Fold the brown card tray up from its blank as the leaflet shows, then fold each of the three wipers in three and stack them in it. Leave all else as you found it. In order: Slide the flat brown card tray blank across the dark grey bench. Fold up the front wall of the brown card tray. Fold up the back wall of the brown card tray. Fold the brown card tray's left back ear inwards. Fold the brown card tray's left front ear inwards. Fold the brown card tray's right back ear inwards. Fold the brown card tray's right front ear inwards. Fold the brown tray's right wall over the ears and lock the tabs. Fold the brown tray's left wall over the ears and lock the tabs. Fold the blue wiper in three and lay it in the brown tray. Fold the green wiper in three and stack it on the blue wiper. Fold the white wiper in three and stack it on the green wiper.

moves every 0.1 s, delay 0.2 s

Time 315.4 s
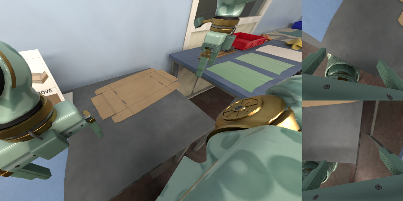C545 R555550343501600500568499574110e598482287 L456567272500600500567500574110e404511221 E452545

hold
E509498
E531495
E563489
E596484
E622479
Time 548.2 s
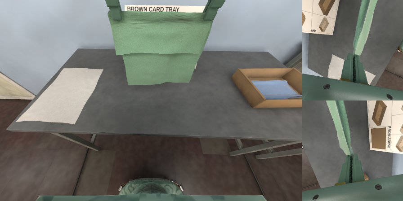C554 R535521326498594534497466594003e598492280 L482519323499594534503534406002e418494287 E500554

B499435500
B500434499
B500433500
B500433500
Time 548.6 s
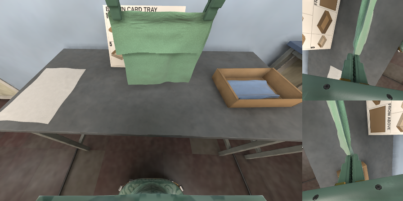C554 R535521326498594534497466594003e598492280 L482519323499594534503534406002e418494287 E500554

B500432500
B500433500
B499434499
B499435500
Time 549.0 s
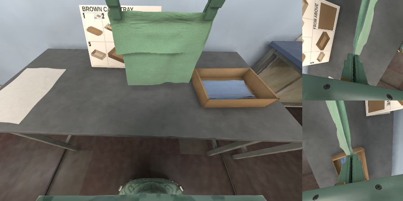C554 R535521326498594534497466594003e598492280 L482519323499594534503534406002e417494287 E500554

B500437500
B500439499
B500441500
B500444500
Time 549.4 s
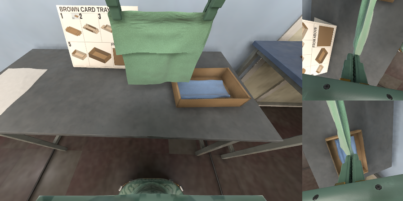C554 R535521326498594534497466594003e598492280 L482519323499594534503534406002e418494287 E500554

B499448499
B499451500
B500455500
B500459500
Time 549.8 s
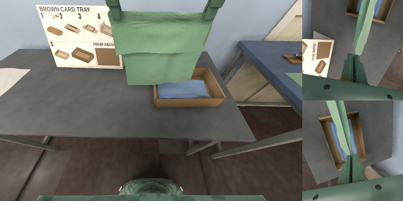C554 R535521326498594534497466594003e598492280 L482519323499594534503534406002e417494287 E500554

B500464500
B500469500
R499499499 B500474500
B500479500
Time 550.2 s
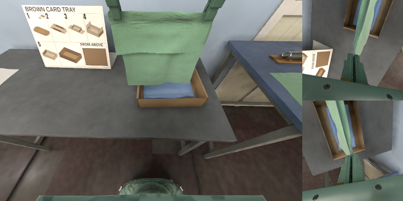C554 R535521326498594534497466594003e598492280 L482519323499594534503534406002e417494287 E500554

B500484500
B500489500
B500494500
hold
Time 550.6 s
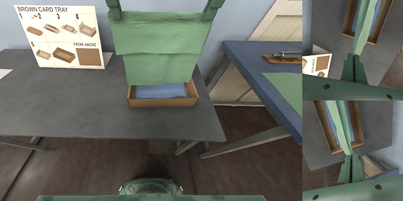C554 R535521326498594534497466594003e598492280 L482519323499594534503534406002e417494287 E500554

hold
hold
hold
hold
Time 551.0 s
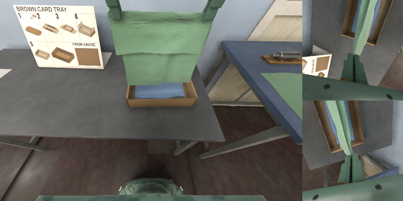C554 R535521326498594534497466594003e598492280 L482519323499594534503534406002e417494287 E500554

L500499499
R503500498 L503499499
R506501497 L506499499
R508501497500501500500 L508498498500501500500
R508501497 L508497498
R508501497500501500500 L507498498500501500500
